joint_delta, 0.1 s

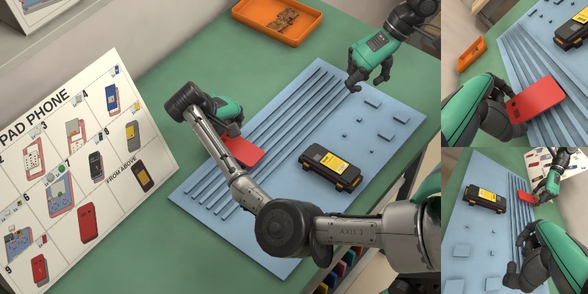R joints 112 70 -125 121 101 -36 -24, 405 -166 90, 0 0 -100, 43 90 0, 17, tips 17 24 106, 17 70 108, 6 43 74, -10 40 66, -22 39 60. L joints 59 20 -44 56 80 -81 -70, 576 103 37, 0 0 -100, -2 100 0, 31, tips 15 -15 124, 15 -77 125, 7 -44 67, -10 -40 60, -21 -40 54. Torso joints 299. Base. Camera -29 835 1180, 41 -48 -78, -77 -64 -1

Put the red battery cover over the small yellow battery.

R500500500500500500500501t500500500i500500500m500500500r500500500l500500500 L504502502508501493508485t501483498i502518497m500500497r500499498l500499498 B500500500
